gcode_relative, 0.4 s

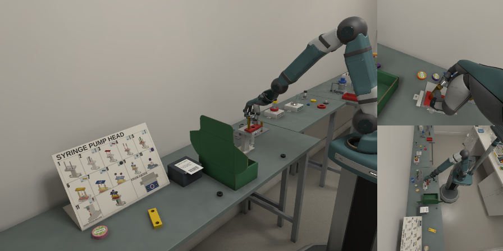R 226 -482 205, 26 -4 -96, -5 -100 3, 8, tips 18 30 107, 18 61 108, 6 45 63. Base. Camera 1136 545 763, -44 -81 -39, -87 50 -4

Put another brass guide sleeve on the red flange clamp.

G91 G1 X0.0 Y0.0 Z2.5 A0.0 B0.0 C0.0 S15.7
M100 (thumb) -0.7 -0.8 -0.1
M100 (index) -0.2 4.0 -0.5
M100 (middle) 0.0 -1.3 9.1
